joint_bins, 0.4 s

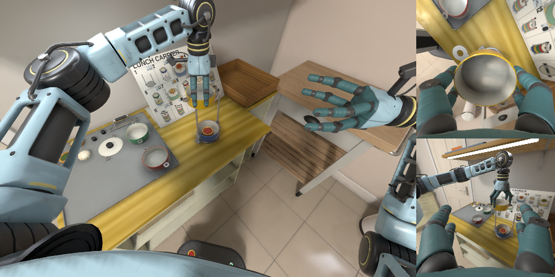R joints 25 26 11 113 -69 88 -127, 441 -156 354, 12 99 -7, 99 -13 -3, 112, tips 19 -66 131, 19 66 131, -19 66 131, -19 -66 131. L joints 99 22 -85 65 -85 102 57, 567 130 246, -2 0 -100, 97 24 -2, 87, tips 19 51 131, 19 -52 132, -19 -53 131, -19 52 132. Torso joints 732. Base. Camera 129 14 565, 61 12 -78, 20 -98 0

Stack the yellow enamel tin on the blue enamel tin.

128 128 128 128 128 128 128 255 128 128 128 128 128 128 128 128 128 128 128 128 127 110 126 100 126 126 125 165 128 128 128 128 128 128 128 128 128 128 128 128 128 128 128 128
